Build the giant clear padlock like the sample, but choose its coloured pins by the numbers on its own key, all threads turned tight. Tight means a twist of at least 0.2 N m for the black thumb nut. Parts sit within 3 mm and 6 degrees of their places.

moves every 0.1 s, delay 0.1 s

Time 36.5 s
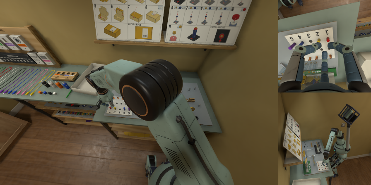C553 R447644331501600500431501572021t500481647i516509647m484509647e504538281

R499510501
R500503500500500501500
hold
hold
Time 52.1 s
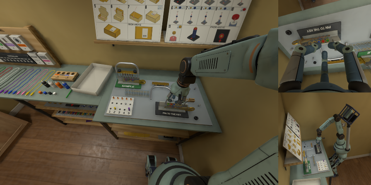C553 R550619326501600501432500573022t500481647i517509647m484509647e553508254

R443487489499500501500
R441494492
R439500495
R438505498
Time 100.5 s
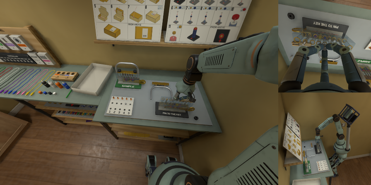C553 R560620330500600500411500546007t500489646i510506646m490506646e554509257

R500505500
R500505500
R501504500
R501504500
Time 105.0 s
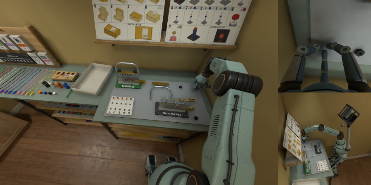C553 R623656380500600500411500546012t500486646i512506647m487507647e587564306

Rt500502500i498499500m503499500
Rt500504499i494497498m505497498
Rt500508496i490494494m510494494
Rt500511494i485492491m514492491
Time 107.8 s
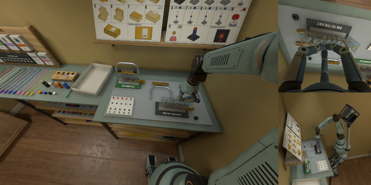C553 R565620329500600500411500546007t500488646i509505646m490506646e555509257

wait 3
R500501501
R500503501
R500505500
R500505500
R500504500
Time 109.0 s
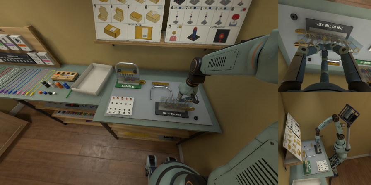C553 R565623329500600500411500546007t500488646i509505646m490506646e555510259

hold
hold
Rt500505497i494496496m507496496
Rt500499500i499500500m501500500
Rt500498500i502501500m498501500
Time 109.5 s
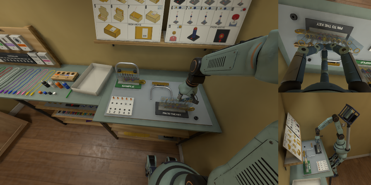C553 R565623329500600500411500546007t500488646i510505646m490506646e555510259

Rt500497500i503502500m497502500
hold
hold
R500496500t500497500i504502500m497501500
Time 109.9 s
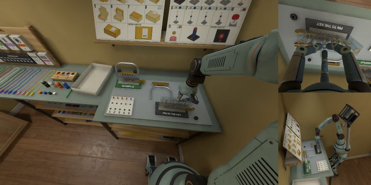C553 R565623329500600500411500546014t500484646i512507646m487508646e555510259

R500489500m497501501
R494486500t500497501i503502501m498501501
R484487501
R470490502500499500500m499501500
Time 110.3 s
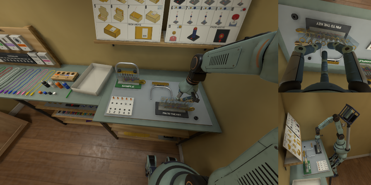C553 R563619329500600500411500546020t500482646i516509646m484509647e555509257

R454494503500498500500
R443499504500497500500
R438502505500497501500
R435506506500497501500
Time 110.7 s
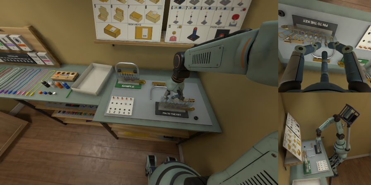C553 R542617331501600500410501543022t500481647i516509647m483509646e551509256

R437510506500497501500
R436513507500496501500
R437516508500496501500
R438520508500496502500
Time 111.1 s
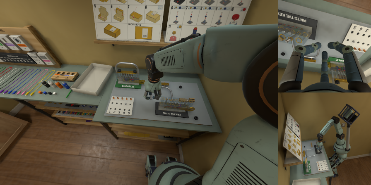C553 R515621333501600500408501538022t500481647i516509647m483509646e544512264

R439523509500496502500
R443527510500497501500
R445531510500497501500
R452535510500497501500
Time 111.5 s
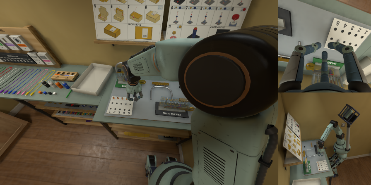C553 R486633338501600500406501533022t500481647i516509647m483509646e527523278

R460538509501497501500
R473535507
R488526504
R497517502
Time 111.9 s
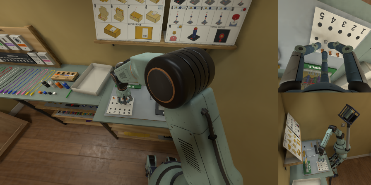C553 R474648340501600500405501530022t500481647i516509647m483509646e517533286

R500507501
hold
hold
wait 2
R500507500
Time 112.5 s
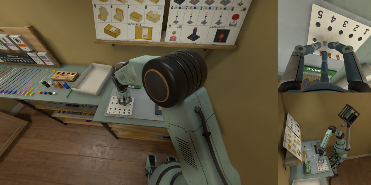C553 R473650341500600500405500530022t500481647i516509647m483509646e517534286

R499513500t500505500i495497500m504498500
R499515501
R499514501t500505500i495497500m504498500
R500509500t500504500i497498500m504498500
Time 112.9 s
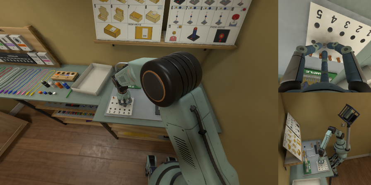C553 R473655341500600500405500530014t500485647i512507647m486508647e515537288

Rt500504498i495497497m505497498
Rt500508496i490494494m510494495
Rt500511494i485492491m514492491
hold
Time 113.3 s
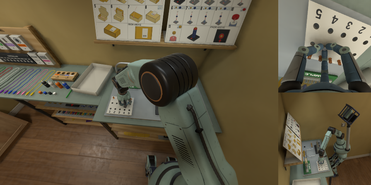C553 R473656341500600500405500530008t500488646i510505646m489506646e515537289

hold
R500491500
R501481500
R508472499500502500500
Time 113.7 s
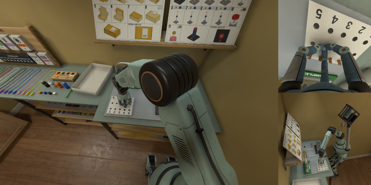C553 R473655341500600500405500530007t500489646i509505645m489506646e515537288

R516466497499505500500
R528462495499509500500
R539461495500512500500
R547464494500514500500
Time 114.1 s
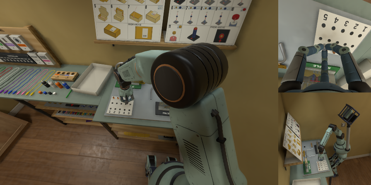C553 R480640340500600500407500538007t500489646i509505645m489506646e523528282

R550467493500515500500
R553469493499517499500
R554473493499518499500
R557476493500518499500
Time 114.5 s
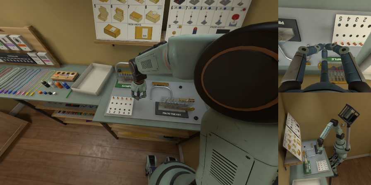C553 R501625337500600500418499558007t500489646i509505645m489506646e536517271

R558480492500518499500
R559483492499518499500
R560487493499517499500
R560491493499516499500
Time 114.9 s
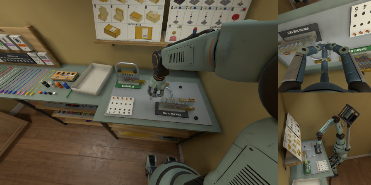C553 R530615333500600500440500580007t500489646i509505645m489506646e549509258

R562495493500515499500
R560500493500513499500
R559505494500511499500
R550508495500507499500
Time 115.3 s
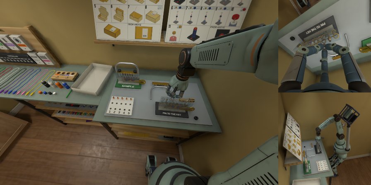C553 R553614330499600500456500590007t500489646i509505645m489506646e553508254

R537510496
R521511498
R509510500
R503507500i488492493m513492492
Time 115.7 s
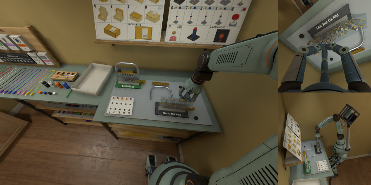C553 R569618328500600500462499592007t500489646i509505645m489506646e555509256

hold
hold
hold
hold
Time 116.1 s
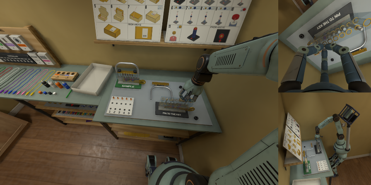C553 R570619328500600500462500592007t500488646i509505646m489506646e556509257

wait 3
R499502501
R499504501
R500505501
R500505500
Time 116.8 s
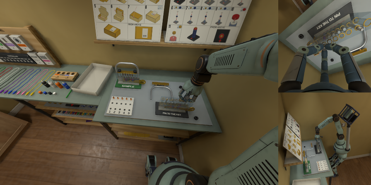C553 R570620328500600500462500592007t500488646i509505646m489506646e556509257

R500504500
R500504500
R500504500
R500503500
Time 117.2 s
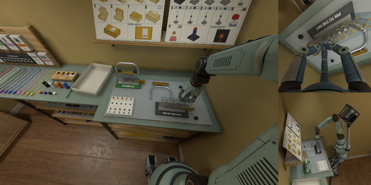C553 R570622328500600500462500592007t500488646i509505646m489506646e556509258

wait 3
R500500500t500505497i493496496m507496496
Rt500501500i499500500m501500500
Rt500498500i502501500m498501500
Rt500497500i503502500m497502500
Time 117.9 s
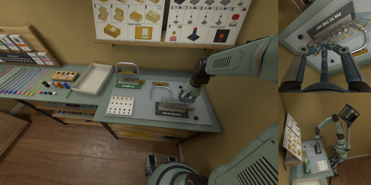C553 R570623328500600500462500592008t500488646i510505646m489506646e556510259

hold
Rt500498500
Ri503502500
Rt500498500
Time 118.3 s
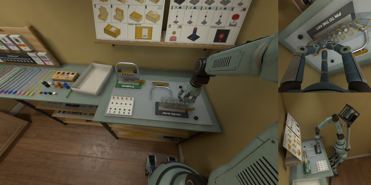C553 R570623328500600500462500592014t500485646i512507646m486508646e556510259

R500496500t500497500i503502500m498502500
R500489500i502502501
R494484501m498501501
R485484503500498500500
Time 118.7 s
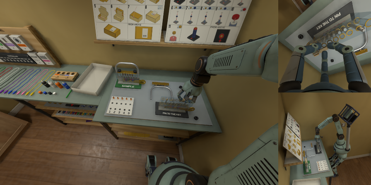C553 R570620329500600500462500592020t500482646i516509646m484509646e556509257

R471487507500495500500i501500500
R455491511500492500500
R445497513500490500500
R441503514499488501500
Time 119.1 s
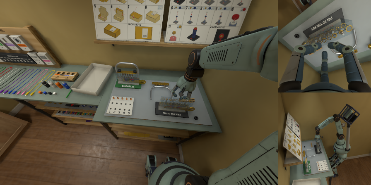C553 R554615332501600500453500589022t500481646i516509647m483509647e552509257

R439508516500486501500
R440513516500485501500
R441517515500484501500
R441520515500483501500
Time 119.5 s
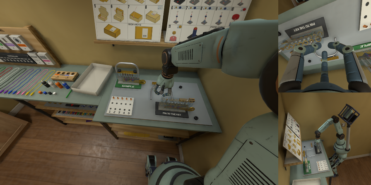C553 R528619339501600500436501577022t500481646i517509647m483509647e545513267

R443523516500484501500
R444526516500485501500
R445529515501486501500
R447532514501487501500
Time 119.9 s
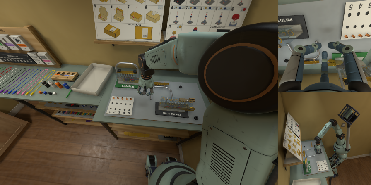C553 R504629345501600499420501559022t500481646i517509647m483509647e533523280

R453534513500489501500
R462535511500492501500
R476531507501495501500
R488525504
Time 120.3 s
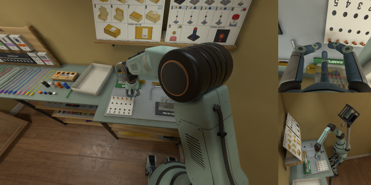C553 R487642350501600499412501548022t500481646i517509647m483509647e524532287

R497515502
R500507500
hold
hold
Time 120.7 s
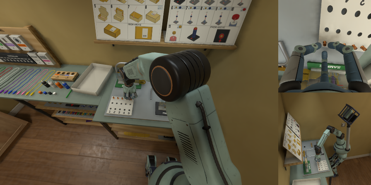C553 R483649351500600500411500546022t500481646i517509647m483509647e521536291

hold
hold
R500506501
R499512501t500504501i496498500m505497500
R499515501
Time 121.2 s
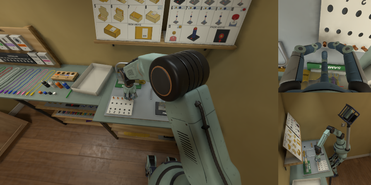C553 R483651351500600500411500546022t500482646i516509647m484509647e521537291

R500513500t500504500i495498500m505497499
R500507500t500501499i499499499m502499499
Rt500505498i495497497m506497497
Rt500503500i498499500m502499500
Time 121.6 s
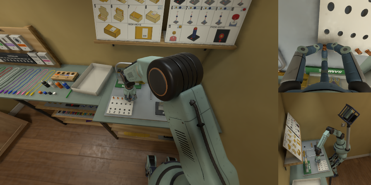C553 R483655351500600500411500546012t500486646i512507646m489506646e520539293

Rt500503499i495497498m505497498
Rt500507496i490494494m510494494
Rt500510494i486492491m514492491
R500499500
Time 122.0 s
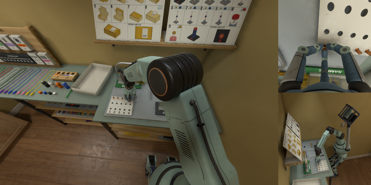C553 R483655351500600500411500546007t500488646i510506645m491505646e520539293

R500491500
R502479499
R509467497
R517458496i488492493
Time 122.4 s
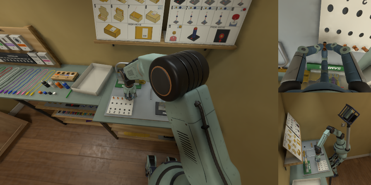C553 R485647351500600500411500546007t500488645i510506645m491505645e522534289

R529454492
R539454489
R545458487499499500500
R549462486499497499500
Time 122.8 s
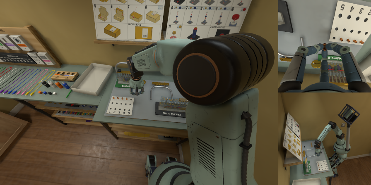C553 R498629347500600501411499546007t500488645i510506645m491505645e531524281

R553468485500496499500
R556471483500495499500
R558476482499494499500
R558482482499493499500
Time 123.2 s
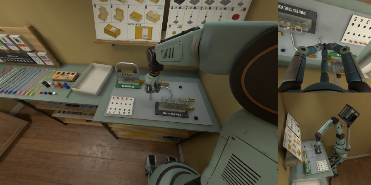C553 R524614339500600501408499539007t500488645i510506645m491505645e546512264

R556489483499493499500
R553496484499495499500
R541506487500497499500
R528514492500497499500
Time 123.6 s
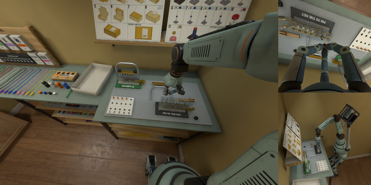C553 R544611333499600500405499532007t500488645i510506645m491505645e551509256

R515518496
R506517499
R501511500
R500503500
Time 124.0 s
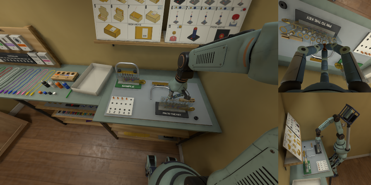C553 R550619331500600500405500530007t500488645i510506645m491505645e552509257

hold
hold
R500500500
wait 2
R501501500
R501502499
R501503499
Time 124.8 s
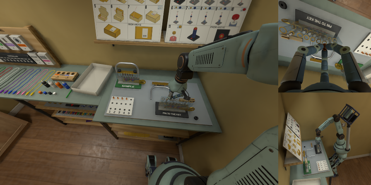C553 R550619331500600500405500530007t500488645i510506645m491505645e552509257

R501504500
R500505500
R500506500
R500506500
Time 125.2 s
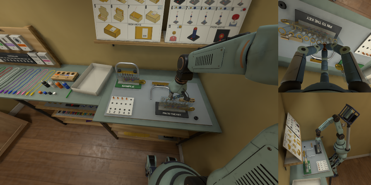C553 R551620331500600500405500530007t500488645i510506645m491505645e552509258

R500506500
R500506500
Rm512494493
R500501500
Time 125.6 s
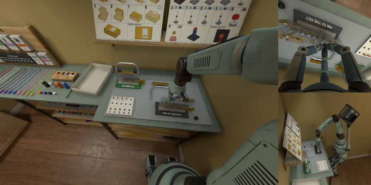C553 R551623331500600500405500530007t500488645i510506645m491505645e552510260

hold
hold
Rt500508496i489493494m510494494
Rt500503499i495497498m504498498
Rt500499500i501500500m499500500
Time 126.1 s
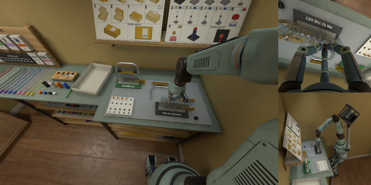C553 R551623331500600500405500530007t500488645i510506645m491505645e552510260

Rt500497500i502501500m498501500
Rm498501500
hold
Rt500498500i502501500m497502500
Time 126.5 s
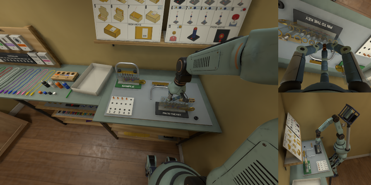C553 R551623331500600500405500530012t500485646i512507646m489506646e552510260

R500494500t500498500i503502500m496503500
R499488500t500497501i503502501m496503501
R490486501i503502501
R477488504
